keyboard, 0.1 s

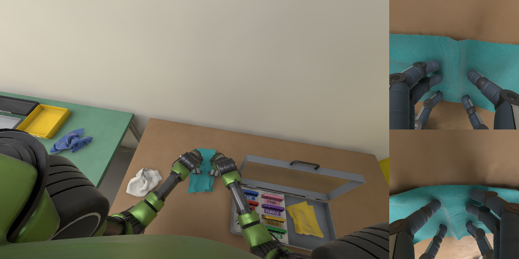R 101 916 302, -23 97 -1, -12 -3 -99, 40, tips 0 -29 146, 12 32 147, -12 25 147. L 29 917 311, 22 97 -7, 14 4 99, 38, tips 0 28 145, 12 -29 146, -12 -25 147. Base. Camera 1775, 0 85 53, 100 0 0

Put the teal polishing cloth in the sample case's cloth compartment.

R> x10 thumb 0 2 0 index 0 -1 0 middle 0 -2 0 L> x8 thumb 0 -2 0 middle 0 2 0
